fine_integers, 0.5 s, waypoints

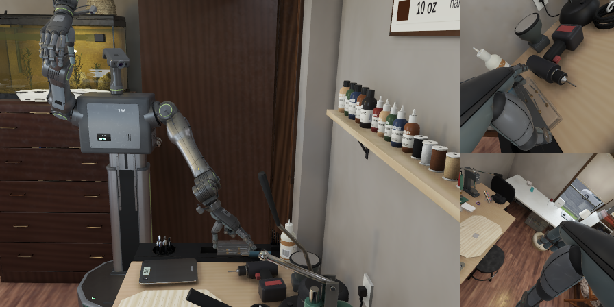R 711 4 810, 0 0 -100, 100 0 0, 114, tips 18 -13 147, 25 124 148, 5 125 149, -15 125 145, -33 123 122. L 676 569 85, -1 -8 -100, -19 -98 8, 114, tips 17 -14 149, 32 -171 115, 4 -158 139, -12 -45 69, -25 -45 65. Camera 2211 570 902, -96 1 -27, 0 100 1
71051,389,81033,-22223,-22203,68,11420,1775,-1266,14698,2509,12409,14842,470,12465,14913,-1493,12509,14473,-3344,12296,12239,67561,56859,8451,30466,-2988,-47,11420,1655,-1394,14858,3197,-17077,11541,441,-15835,13948,-1191,-4513,6943,-2535,-4467,6518

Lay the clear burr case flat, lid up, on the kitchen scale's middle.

71065,391,81029,-22221,-22204,33,11420,1774,-1263,14699,2510,12407,14843,469,12463,14914,-1494,12507,14473,-3344,12294,12240,71515,43962,8757,30484,-2338,-40,11420,1629,-2719,14755,3205,-17078,11469,514,-14839,14482,-1214,-4508,6959,-2465,-4479,6499
